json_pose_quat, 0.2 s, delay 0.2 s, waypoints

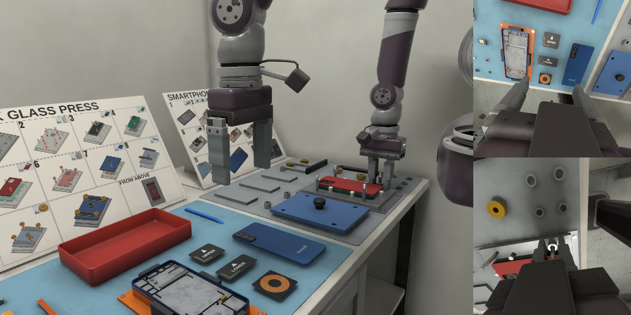R 318 -159 26, 0 0 -100, -100 -2 0, 25. L 369 308 174, 1 0 -100, 2 -100 0, 88. Base. Camera 38 686 322, 65 -72 -25, -75 -66 -4
{"right": {"position": [0.318, -0.159, 0.026], "rotation": [0.003, -0.712, 0.702, 0.000], "gripper": 0.025}, "left": {"position": [0.369, 0.308, 0.174], "rotation": [0.000, 1.000, 0.010, 0.005], "gripper": 0.088}, "base": [0.000, 0.000, 0.000]}

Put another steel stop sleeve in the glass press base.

{"right": {"position": [0.317, -0.159, 0.038], "rotation": [0.004, -0.712, 0.702, -0.001]}, "left": {"rotation": [0.001, 1.000, 0.008, 0.005]}, "base": [0.000, -0.001, 0.001]}
